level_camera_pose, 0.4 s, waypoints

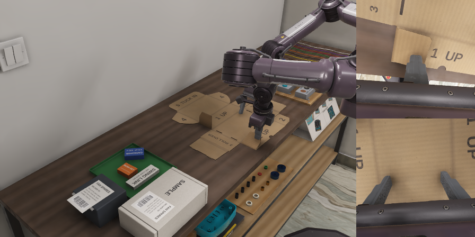R 304 806 1312, -24 94 -26, -73 0 68, 88. L 298 786 1131, 2 99 13, 55 -12 83, 0. Base. Camera 823, 0 53 85, 100 1 0
R576701578476594474427500568088 L574697533502599513555488583000 B500500500

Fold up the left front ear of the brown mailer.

R576705578477594475427500568088 L584696531499600509503491600000
